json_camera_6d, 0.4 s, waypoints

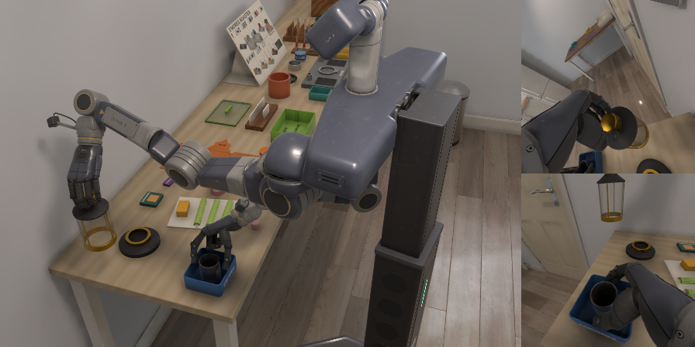R -138 240 1417, -17 99 -2, -95 -16 28, 73, tips 15 3 124, 24 91 126, 6 90 126, -10 41 59, -22 41 54. L -441 61 1322, 4 81 58, 14 -58 80, 31, tips 16 -23 124, 22 -70 126, 4 -69 125, -12 -62 122, -27 -64 109. Base. Camera 1882, -4 -81 -59
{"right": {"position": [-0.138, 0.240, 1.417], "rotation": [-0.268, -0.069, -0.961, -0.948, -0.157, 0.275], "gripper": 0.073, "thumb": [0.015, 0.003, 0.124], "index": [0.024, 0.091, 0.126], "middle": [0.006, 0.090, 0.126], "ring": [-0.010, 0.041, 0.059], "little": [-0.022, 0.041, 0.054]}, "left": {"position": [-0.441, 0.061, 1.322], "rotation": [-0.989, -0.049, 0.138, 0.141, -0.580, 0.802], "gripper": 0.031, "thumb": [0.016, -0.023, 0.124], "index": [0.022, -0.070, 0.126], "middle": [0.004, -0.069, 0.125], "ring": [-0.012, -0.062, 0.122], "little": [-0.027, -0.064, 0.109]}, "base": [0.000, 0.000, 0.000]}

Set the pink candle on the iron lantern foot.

{"right": {"position": [-0.138, 0.207, 1.396], "rotation": [-0.270, -0.073, -0.960, -0.947, -0.160, 0.278], "gripper": 0.073, "thumb": [0.015, 0.003, 0.124], "index": [0.024, 0.091, 0.126], "middle": [0.006, 0.091, 0.126], "ring": [-0.010, 0.041, 0.064], "little": [-0.022, 0.040, 0.058]}, "left": {"position": [-0.441, 0.060, 1.321], "rotation": [-0.989, -0.049, 0.138, 0.141, -0.580, 0.802], "gripper": 0.016, "thumb": [0.018, -0.053, 0.114], "index": [0.020, -0.049, 0.120], "middle": [0.004, -0.058, 0.121], "ring": [-0.012, -0.062, 0.122], "little": [-0.027, -0.064, 0.109]}, "base": [0.000, 0.000, 0.000]}
